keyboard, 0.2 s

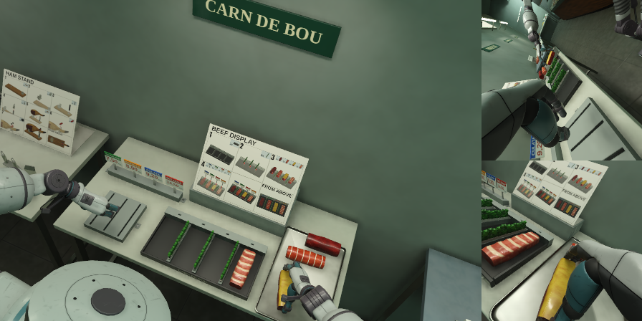R 326 1444 647, -20 98 7, 13 -5 99, 119, tips 22 -23 146, 30 138 148, 6 137 150. L -381 1348 896, 19 87 46, -93 0 37, 23, tips 21 -36 153, 30 -79 154, 6 -79 155. Base. Camera 1492, 8 75 66, 99 -11 0

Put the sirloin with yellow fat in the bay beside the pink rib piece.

R> a1 r28 thumb -1 0 0
